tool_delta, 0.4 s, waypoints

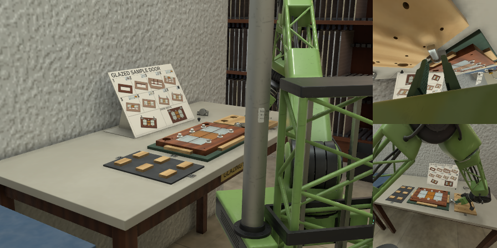R 276 459 1882, -61 77 -17, 29 1 -96, 29. Base. Camera 497, 0 25 97, 100 0 0

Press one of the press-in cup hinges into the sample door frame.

R501500535500501500500 B500500500
